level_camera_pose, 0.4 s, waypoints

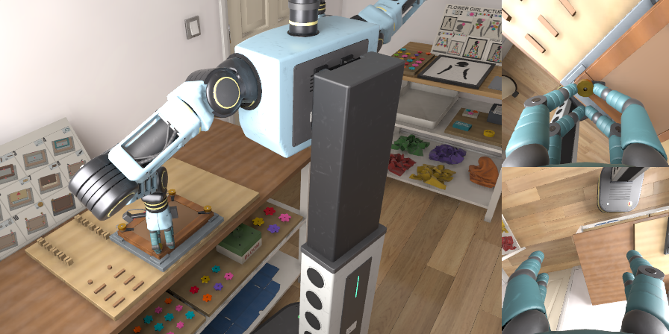R 190 480 1396, 0 100 0, -75 0 -66, 112, tips 19 -66 131, 19 66 131, -19 66 131, -19 -66 131. L -271 826 879, 0 100 0, -16 0 99, 18, tips 19 17 131, 19 -17 131, -19 -5 130, -19 6 130. Base. Camera 904, -2 55 83, 100 4 0
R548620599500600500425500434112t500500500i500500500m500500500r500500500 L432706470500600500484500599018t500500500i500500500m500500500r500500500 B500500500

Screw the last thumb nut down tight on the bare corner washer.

L430707473500600500418500557035t500510500i500490500m500484500r500516500
